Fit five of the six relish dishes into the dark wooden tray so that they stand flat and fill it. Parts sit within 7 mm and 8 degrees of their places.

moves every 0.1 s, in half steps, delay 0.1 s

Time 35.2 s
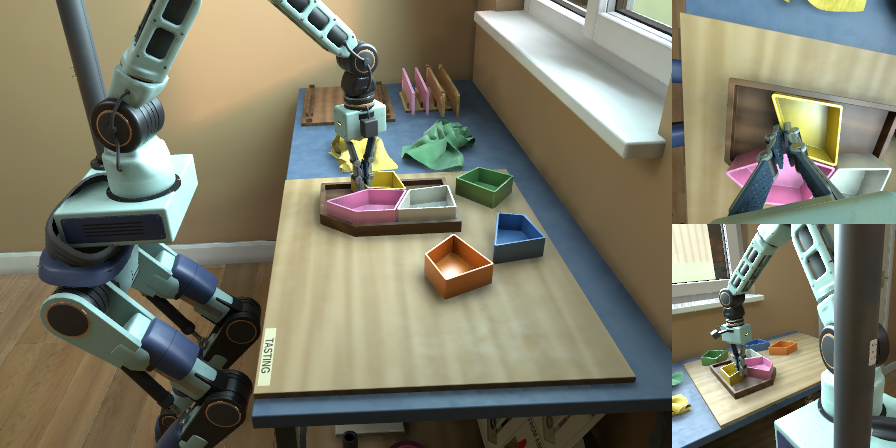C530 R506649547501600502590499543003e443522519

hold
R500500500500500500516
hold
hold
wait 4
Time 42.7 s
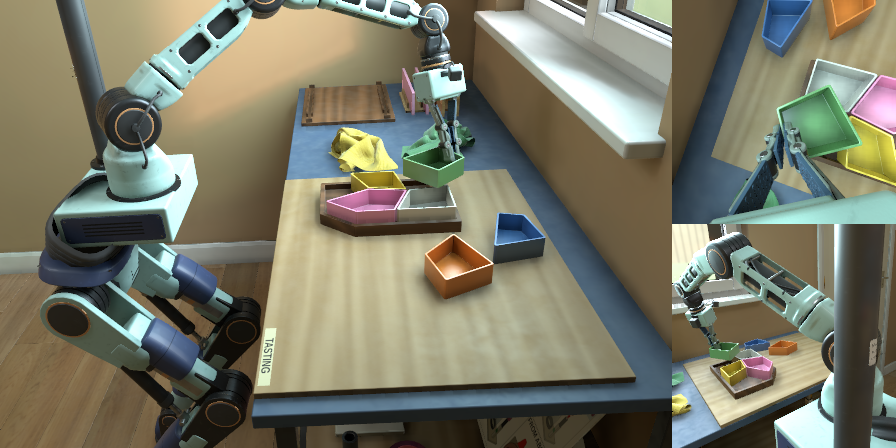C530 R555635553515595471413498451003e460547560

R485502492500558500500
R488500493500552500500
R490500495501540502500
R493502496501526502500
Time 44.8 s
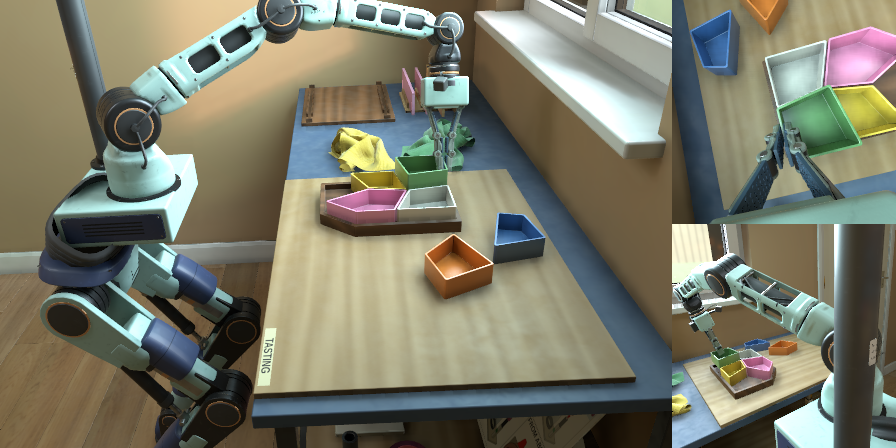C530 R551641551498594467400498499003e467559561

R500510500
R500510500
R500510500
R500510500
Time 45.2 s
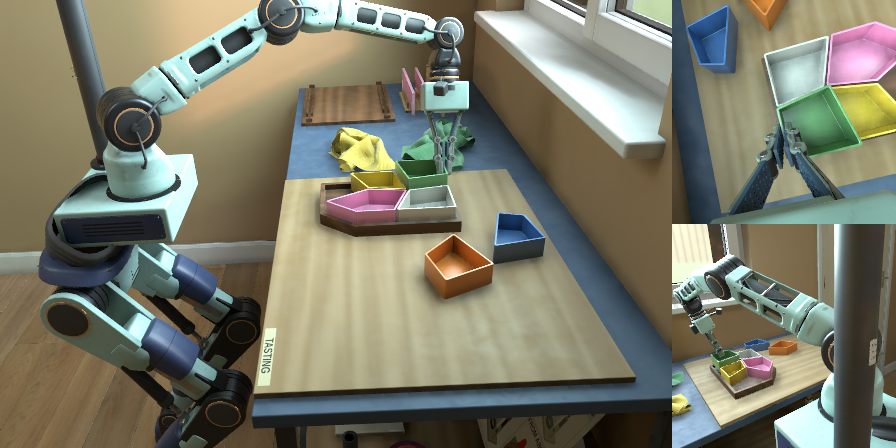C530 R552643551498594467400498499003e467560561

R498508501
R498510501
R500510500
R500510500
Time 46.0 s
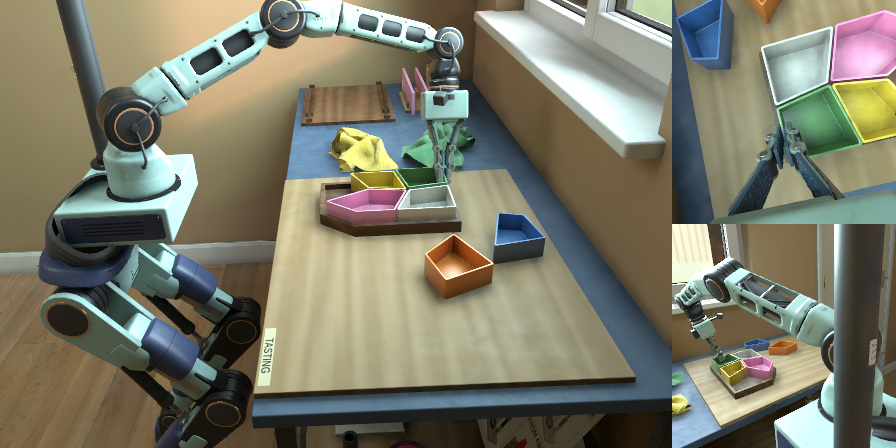C530 R552648551498594467400498500003e468562562

R500510500
R500498500
hold
hold
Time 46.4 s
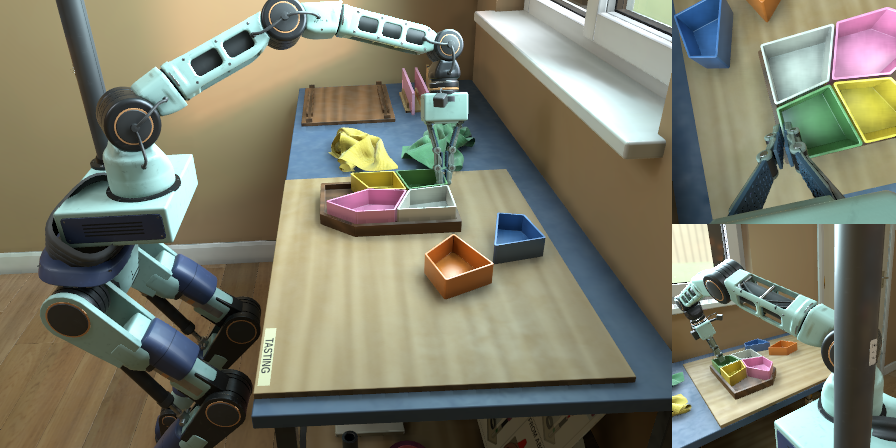C530 R552649551498594467400498499003e468563562

hold
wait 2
R500500500500500500516
hold
hold
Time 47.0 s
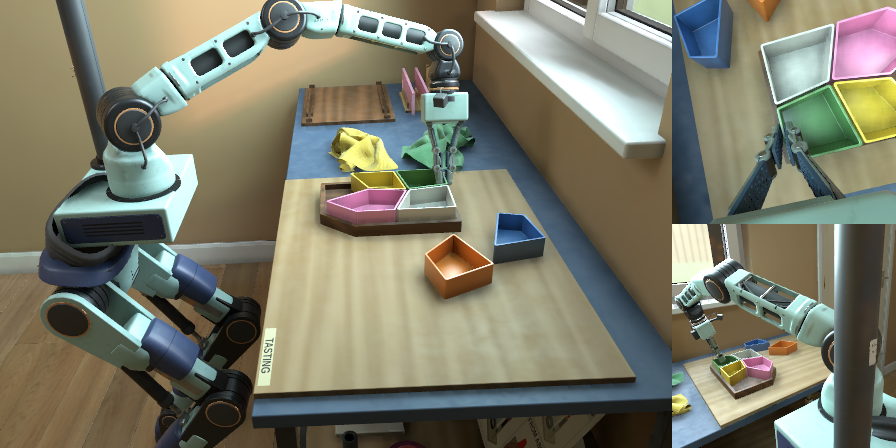C530 R552649551498594467400498500012e468562562

hold
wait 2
R500490500
R500478500
R501460496502498499500
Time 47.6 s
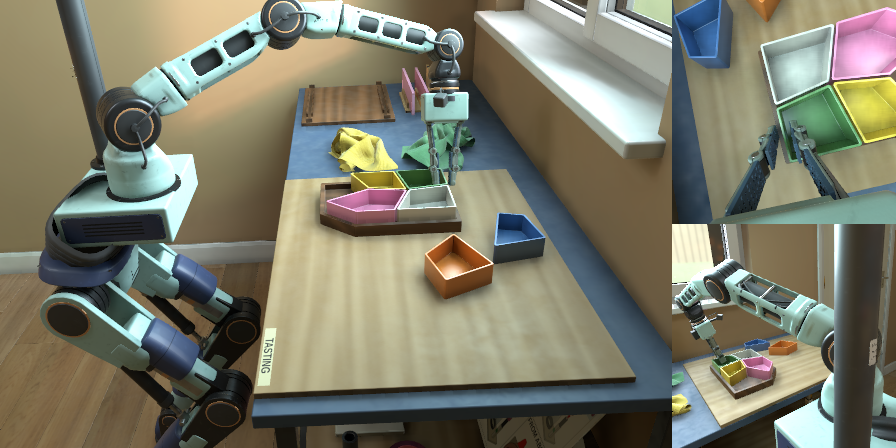C530 R552648551498594467400498499022e468562562

R505452490500492500500
R515462475500478500500
R526482461500464500500
R536496444499452498500
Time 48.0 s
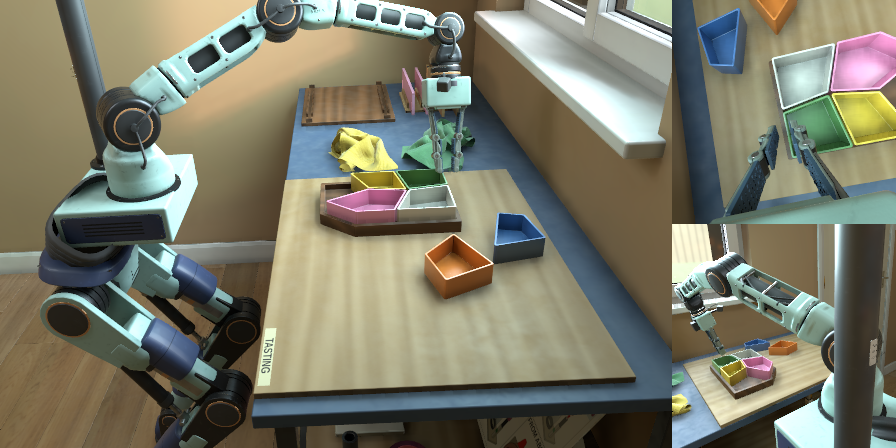C530 R553640549501595468400498491022e467558560

R542500436499444498500
R544502431501440498500
R544504431502438499500
R546504430500436500500
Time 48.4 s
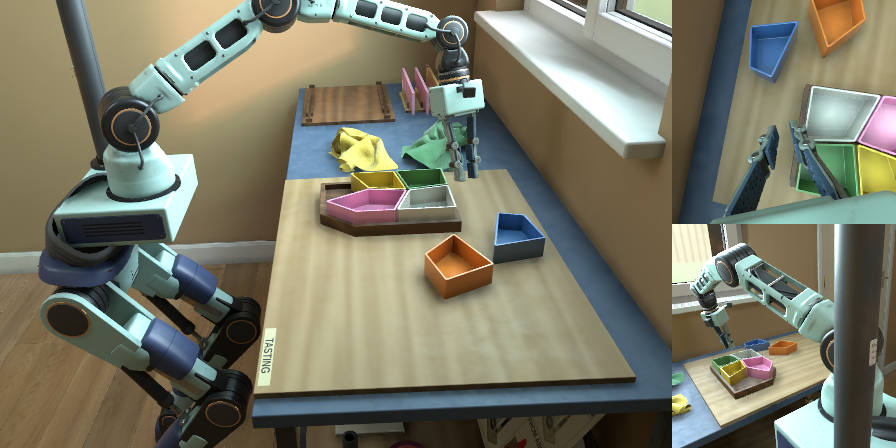C530 R562640536514595471411499454022e466552552

R546504430499438498500
R544502431501438498500
R542502436501440498500
R539502443499448498500
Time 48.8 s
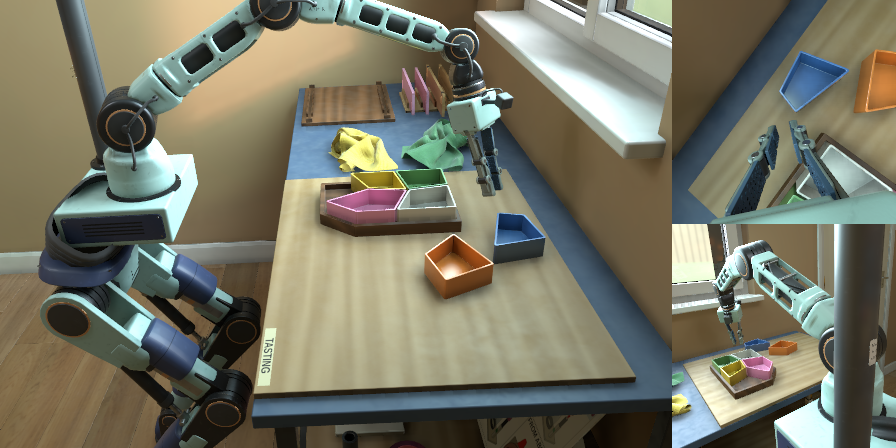C530 R572640520525595481442499418022e469550537

R530504454500458500500
R518502470500472500500
R508504485500486500500
hold
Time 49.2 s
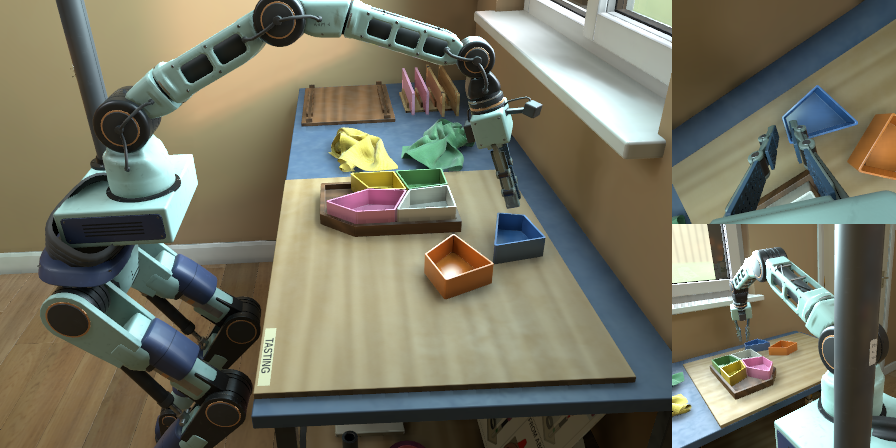C530 R578641510530595491471500404022e472554525

hold
hold
hold
R500504500
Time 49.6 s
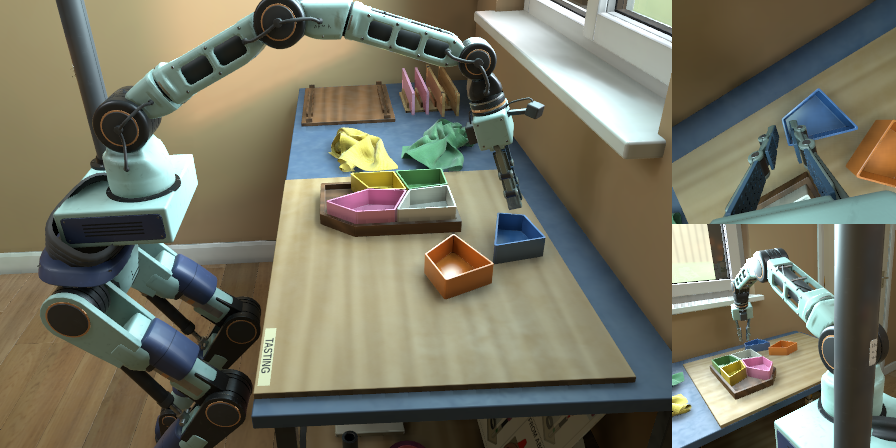C530 R579641510530595491473500404022e472554524

R500510500
R500524500
R501536502499498498500
R501542502
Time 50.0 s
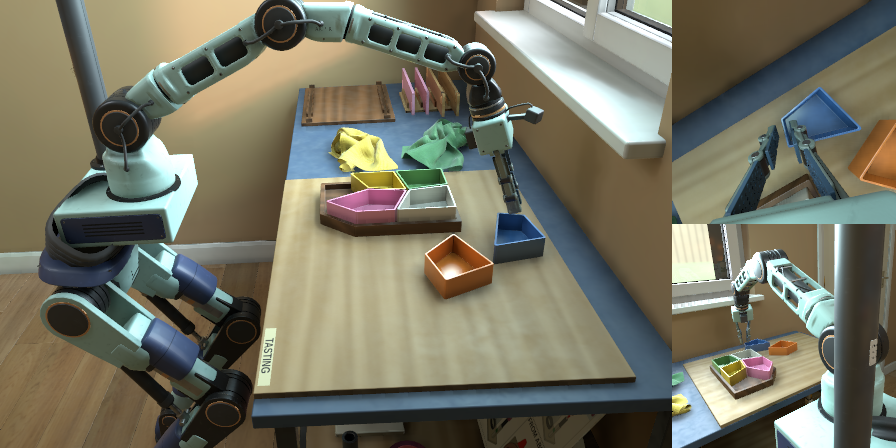C530 R579645510530595491473500404022e472555524

R502540499
R502528499
R500514500
R498504501
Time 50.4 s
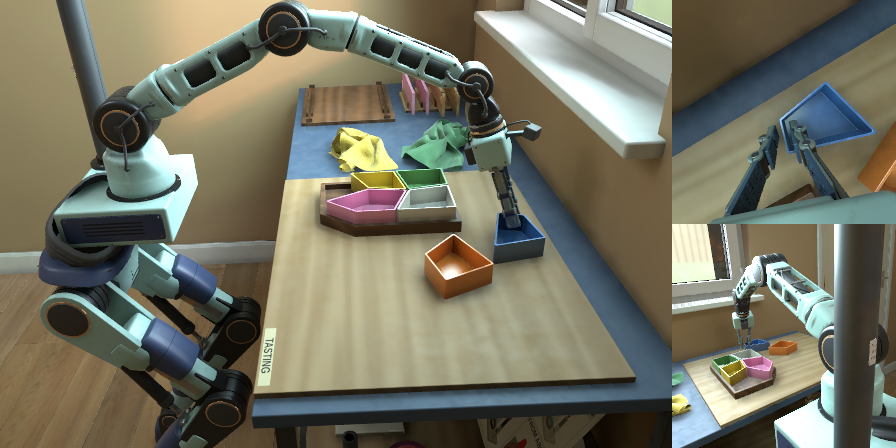C530 R579652510531595491473500404022e474557524

R500502500
hold
hold
R500500500500500500478
hold
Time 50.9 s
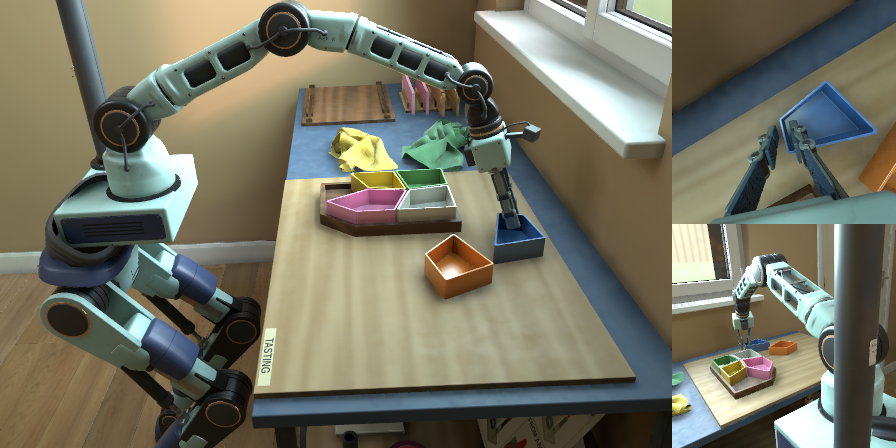C530 R579653510531595491473500404022e474558524

hold
hold
hold
hold
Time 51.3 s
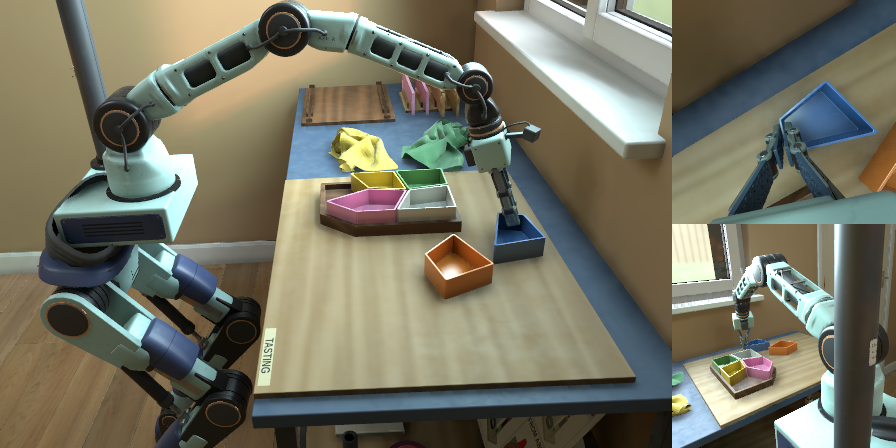C530 R579653510531595491473500404003e474558524

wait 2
R498490501
R491478505
R475450516500498500500
R454428528498496501500
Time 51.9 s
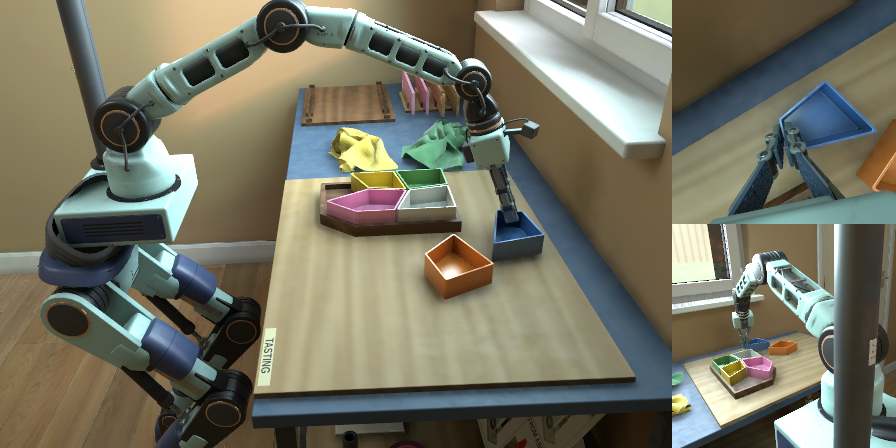C530 R577650511531595492474500404003e473556525

R429422542498494501500
R408438554499492502500
R399464559499490502500
R397488560499490502500
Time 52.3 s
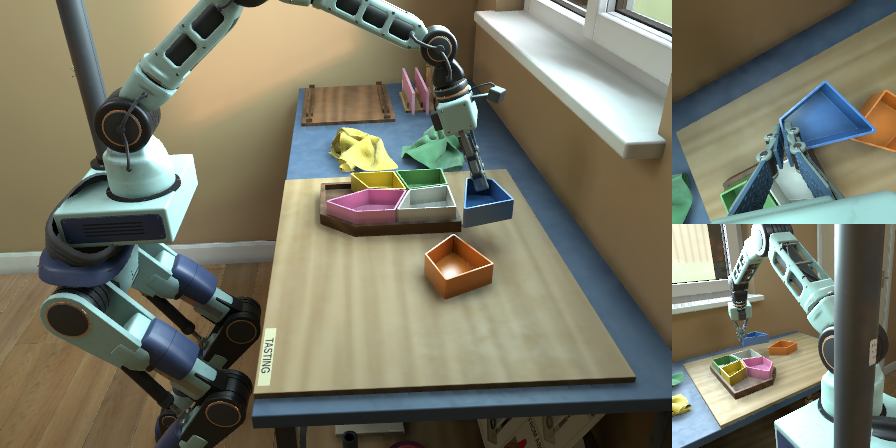C530 R561635520532594493478500402003e460537529

R393498561501490502500
R395500560501492502500
R397502560499492504500
R397502561499490504500
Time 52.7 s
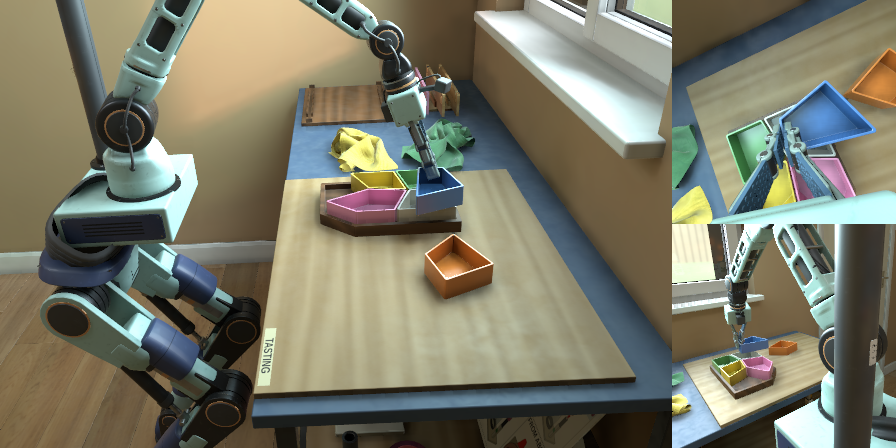C530 R538635533533594495485500401003e443522533

R397500561499490502500
R397500560499492502500
R397502560499492502500
R397502560499490502500
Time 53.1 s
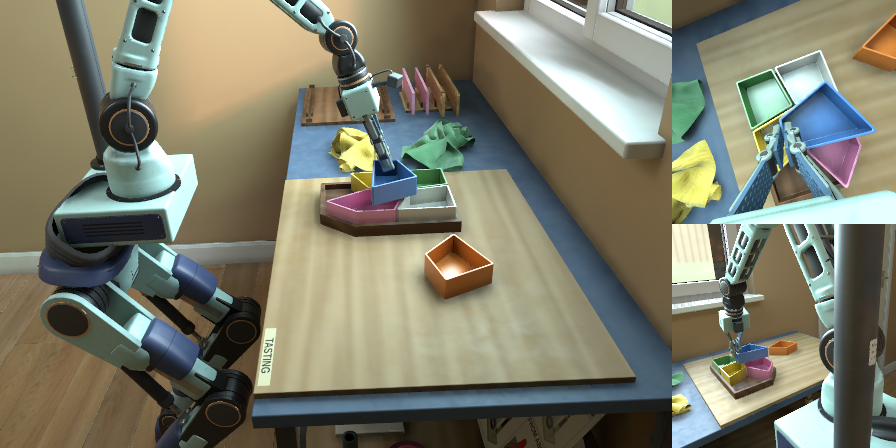C530 R516635546532595497492499400003e427514537

R404500555501490502500
R409500554501492502500
R431502541498494501500
R458502527498496501500
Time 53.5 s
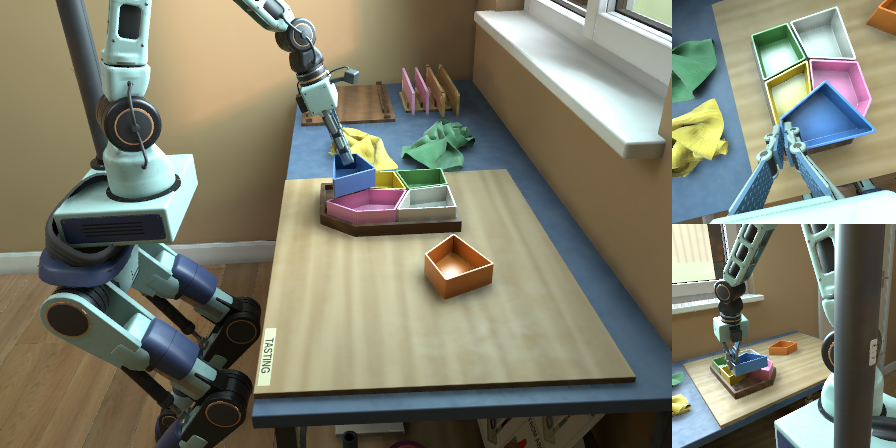C530 R495635558532595499499499400003e413509536

R479502513
hold
hold
hold
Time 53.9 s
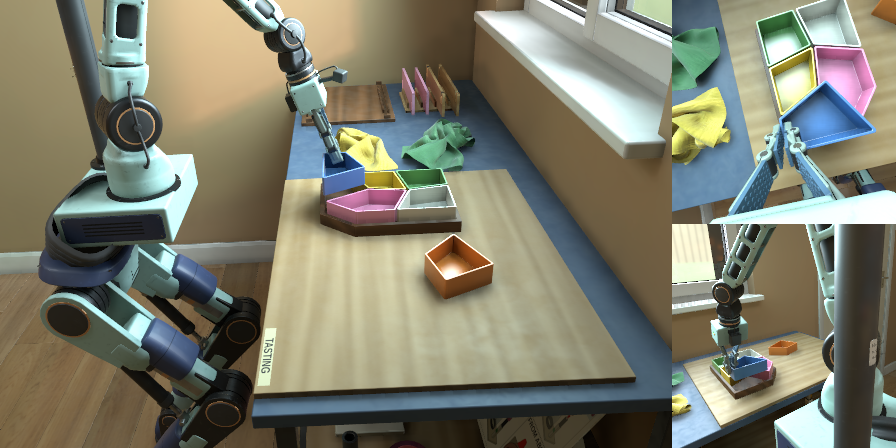C530 R491636560532595499500499400003e409509536

R500498500
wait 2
R500502500
R502506499498498499500
R502510499
R500510500
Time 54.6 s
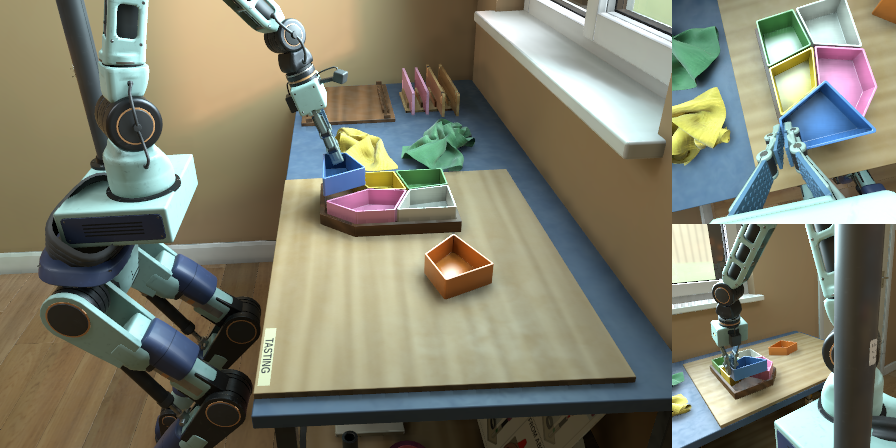C530 R491636560532595499500499400003e410509536

R500510500
R500510500
R500510500
R500510500
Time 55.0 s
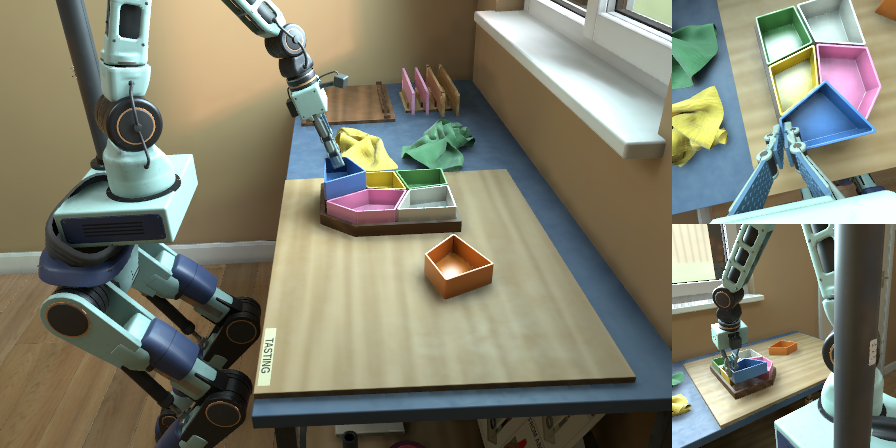C530 R492639560532595499501498400003e412509537

R500510500
R500510500
R500510500
R500510500
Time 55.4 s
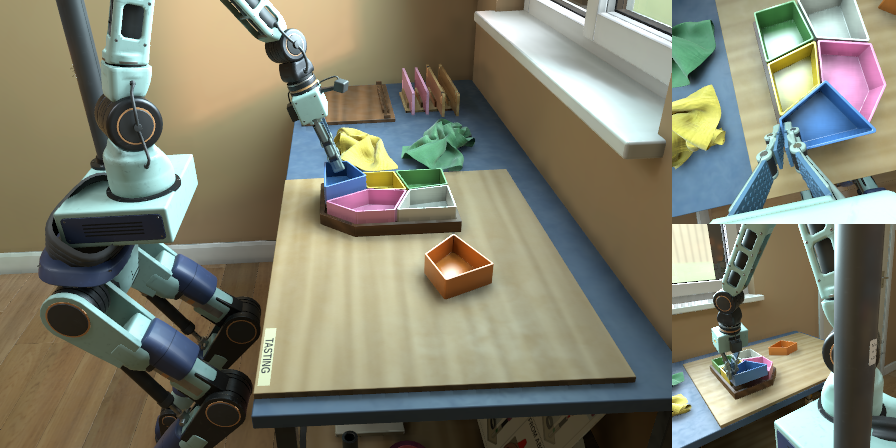C530 R492641560532595499501498400003e414510538

R500508500
R500508500
R500510500
R499512498
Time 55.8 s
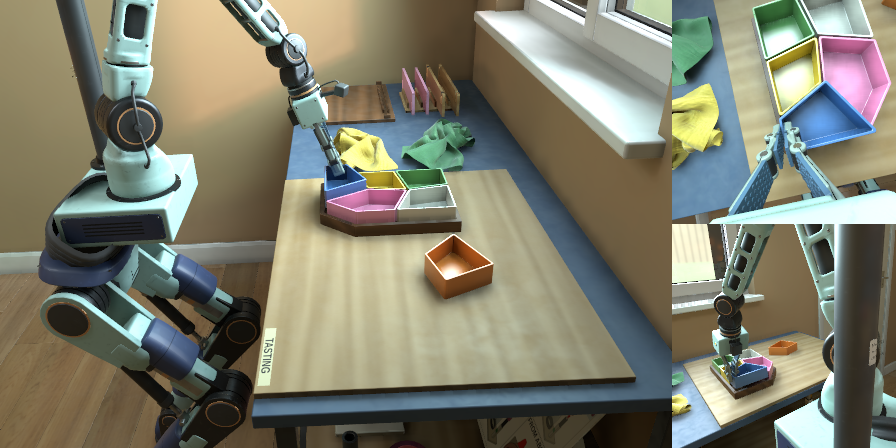C530 R492644560532595499501498400003e415511540

R499510498
R500508500
R498510501
R498512501
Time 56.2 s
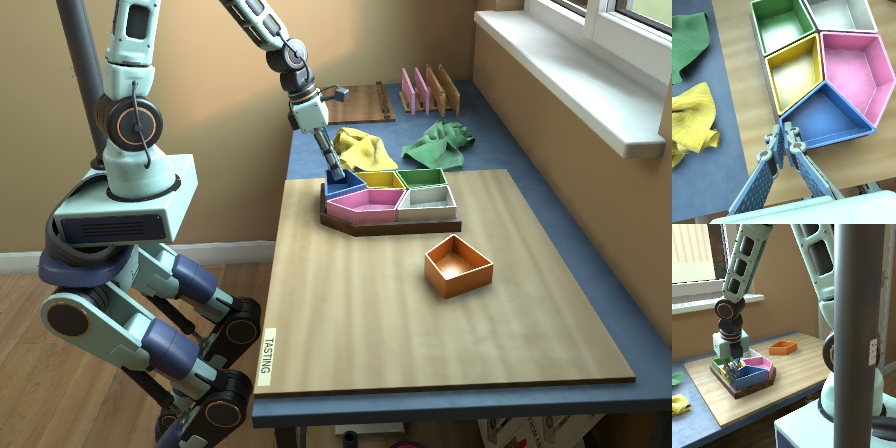C530 R492646560532595499501498400003e417511541

R498510501
R501510502
R500510500
R500498500
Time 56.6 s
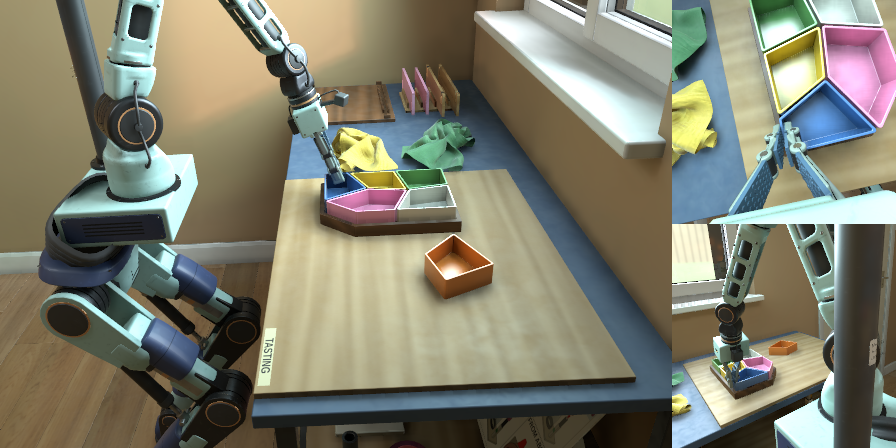C530 R491649561532595498501498400003e419512543

hold
hold
hold
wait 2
R500500500500500500516
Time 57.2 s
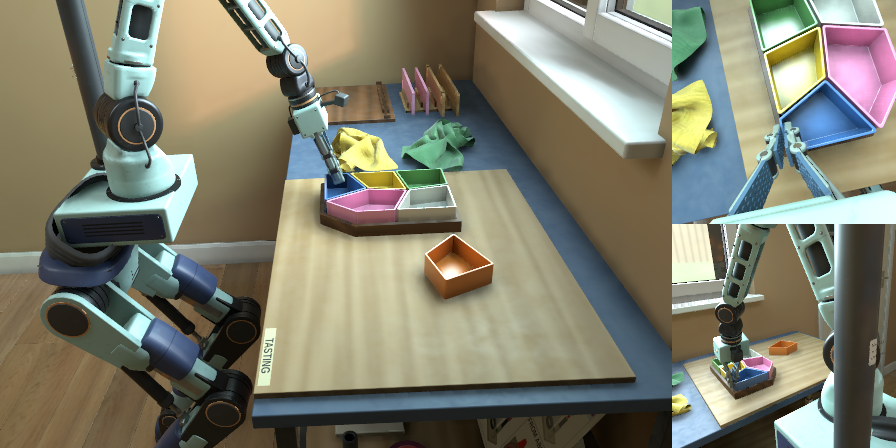C530 R491649561532595498501498400003e419512543

hold
hold
hold
hold
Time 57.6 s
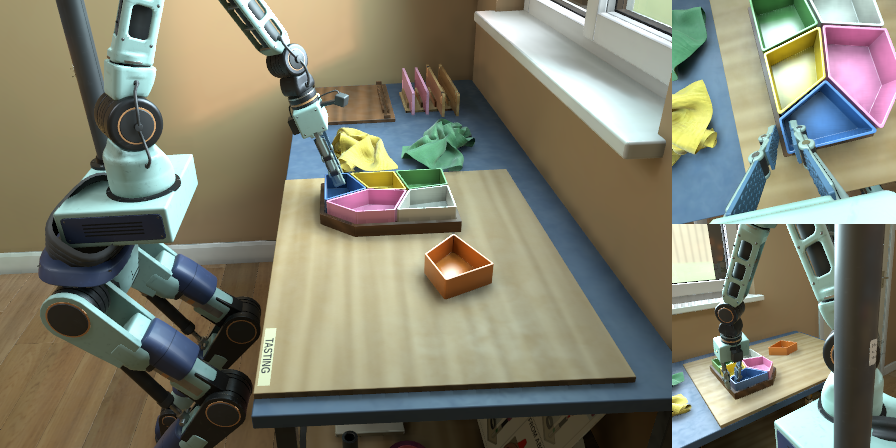C530 R491649561532595499501498400022e419512542

hold
R500492500
R498478499
R491452496
R477428492500500500538
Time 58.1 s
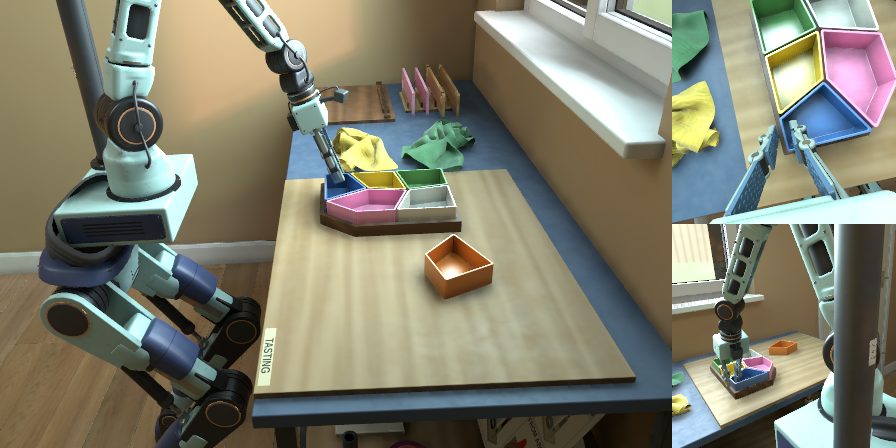C530 R491646560532595498501498400022e417511541

R454414484
R436414479
R431426479
R437442479
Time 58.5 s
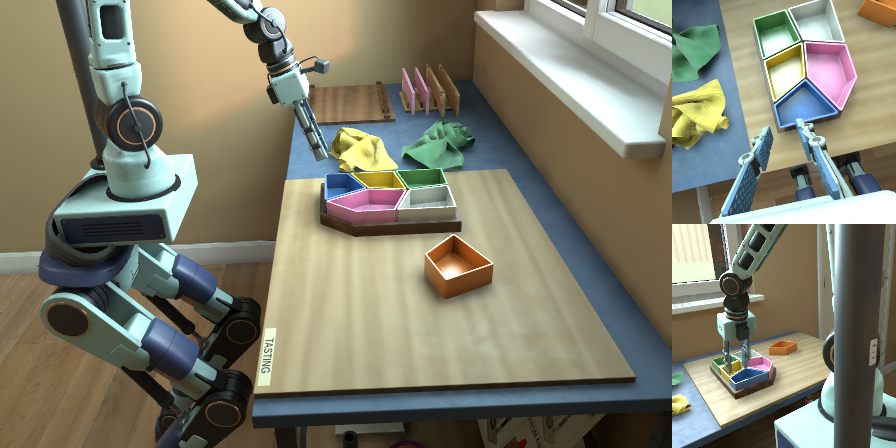C530 R480627557533594499501499400049e398507529

R458468485
R477490492
hold
hold
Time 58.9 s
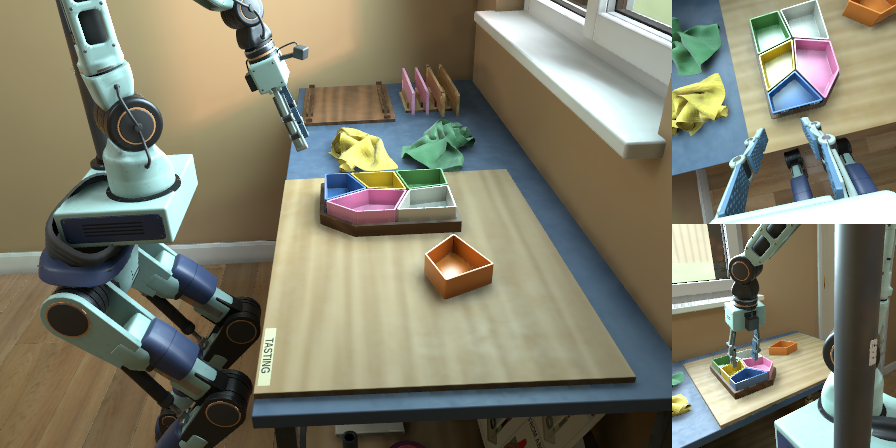C530 R472621554533595499501498400060e384507520

R500500500
hold
hold
hold
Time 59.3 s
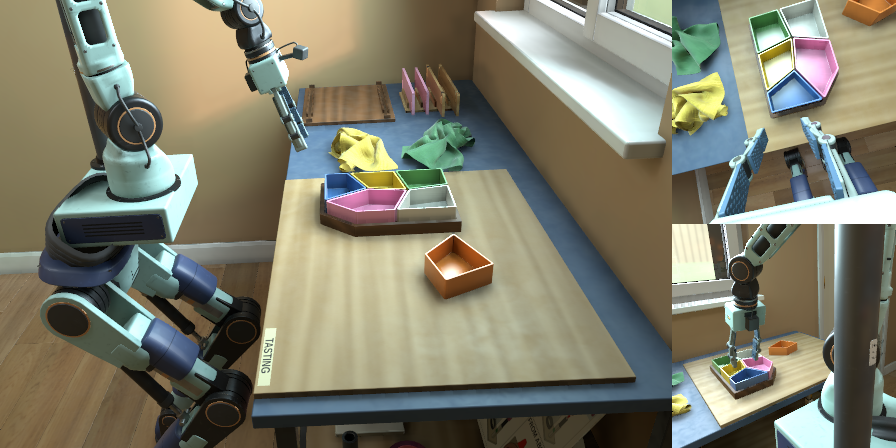C530 R472621554532595499501498400060e384507520

hold
hold
hold
hold
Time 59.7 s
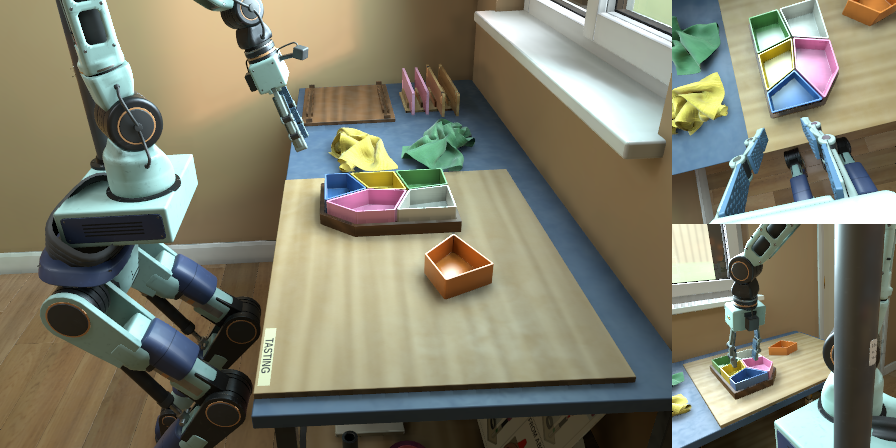C530 R472621554532595499501498400060e384507520

done
